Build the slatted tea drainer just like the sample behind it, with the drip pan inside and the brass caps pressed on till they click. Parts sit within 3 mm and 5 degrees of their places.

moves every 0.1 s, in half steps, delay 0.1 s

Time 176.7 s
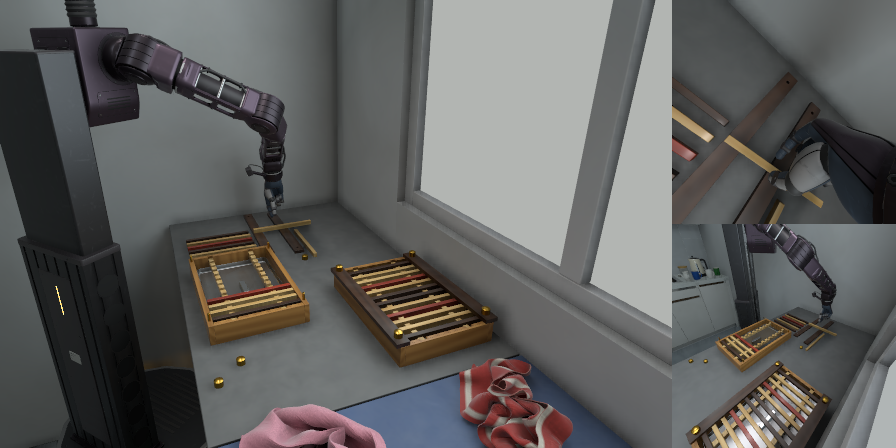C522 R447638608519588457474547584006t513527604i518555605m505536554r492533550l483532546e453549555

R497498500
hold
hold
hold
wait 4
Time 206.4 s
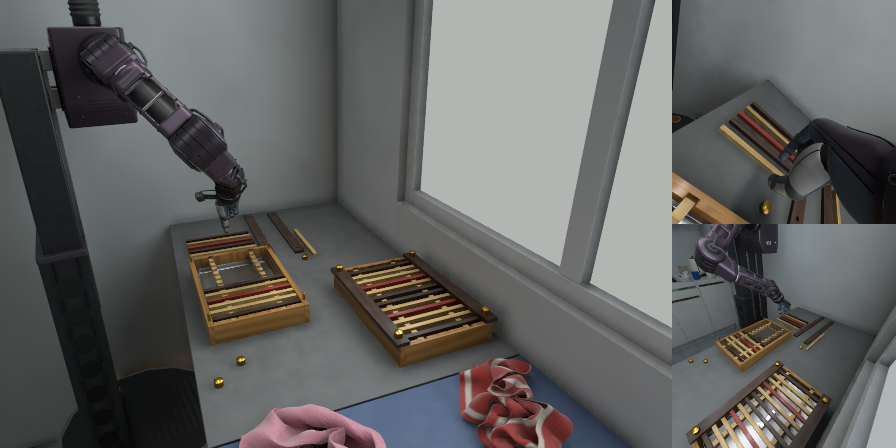C522 R419627556499600502464498593010t512523604i513555605m506537561r492534555l482532549e432550475

R455506603
R456510597499498498500
R459516590
R462524585
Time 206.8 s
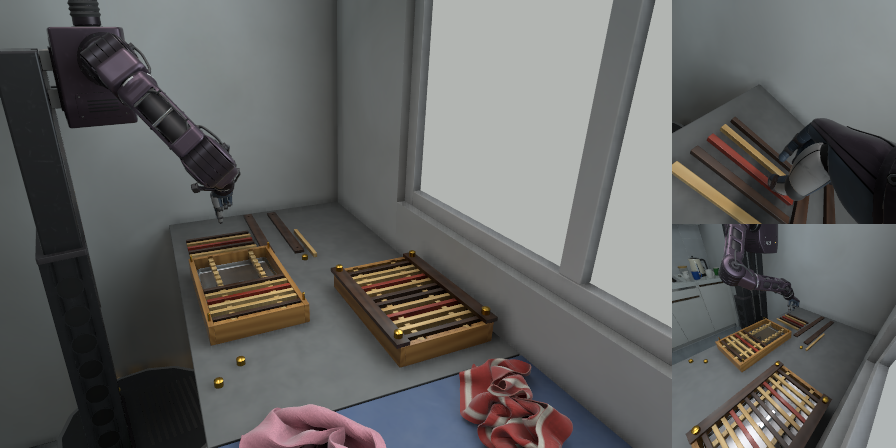C522 R410629576500600501463499593010t512523604i513555605m506536562r492534555l482533550e431564490

R465536576498500501500
R472548561
R480552541
R489548522
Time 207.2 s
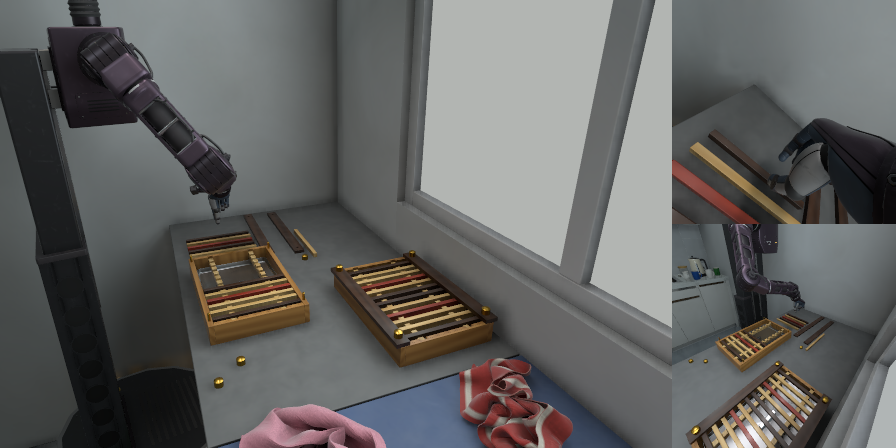C522 R404637590499600500463500593010t512523604i513555605m506536563r492534555l482533550e428572506

R494536509500500497500
hold
hold
R500500500500500500500
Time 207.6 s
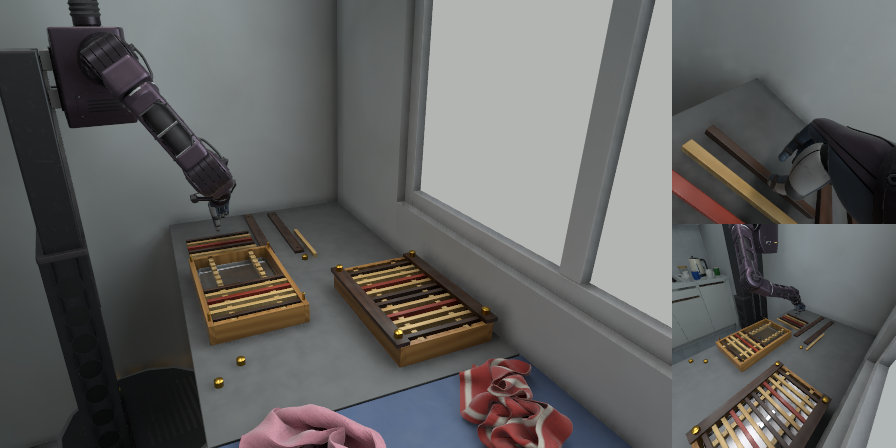C522 R404642592500600500463500593010t512523604i513555605m506536563r492534555l482533550e425575510

hold
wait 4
R498502501
hold
hold
